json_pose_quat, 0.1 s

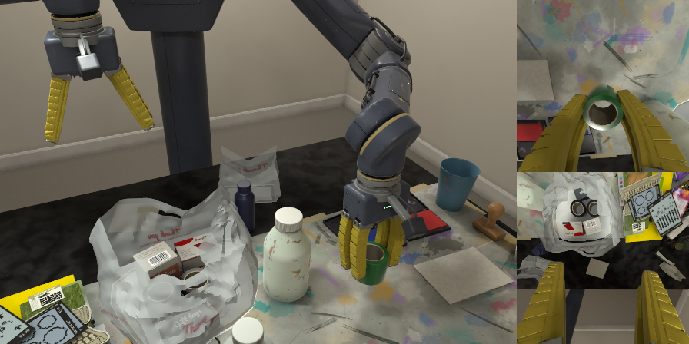R 629 0 292, 0 0 -100, 33 -95 0, 110. L 694 438 78, 9 5 -99, 46 -89 0, 47. Camera 1212 260 592, -84 -2 -54, -2 100 0
{"right": {"position": [0.629, 0.000, 0.292], "rotation": [0.000, -0.986, -0.165, 0.000], "gripper": 0.110}, "left": {"position": [0.694, 0.438, 0.078], "rotation": [0.011, -0.971, -0.234, -0.051], "gripper": 0.047}}

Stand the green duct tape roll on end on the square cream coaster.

{"left": {"position": [0.692, 0.437, 0.106], "rotation": [0.011, -0.971, -0.234, -0.048], "gripper": 0.037}}
